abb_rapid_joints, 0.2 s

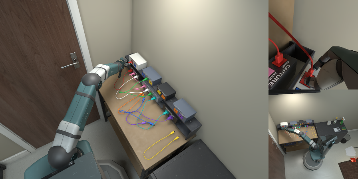R joints 48 61 62 -10 -74, 602 -640 163, 2 -89 -46, 100 4 -3, 4, tips 16 35 124, 15 63 125, 6 45 63. Torso joints 619. Base. Camera -260 -144 977, 55 -35 -76, -51 -86 3
MoveAbsJ [47.9,60.6,62.3,-10.4,-74.1], vmax, fine, tool0;
g_MoveTo 4.5;
Set_thumb [16.2,34.6,123.6];
Set_index [15.2,62.9,124.7];
Set_middle [6.4,45.2,62.9];
Set_torso [619.1];
Set_base [0.0,0.0,0.0];

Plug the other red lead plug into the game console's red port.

MoveAbsJ [48.2,61.6,60.7,-9.8,-74.1], vmax, fine, tool0;
g_MoveTo 0.0;
Set_thumb [18.3,59.4,112.9];
Set_index [20.4,36.9,113.7];
Set_middle [6.3,44.6,63.4];
Set_base [-0.1,0.0,0.0];
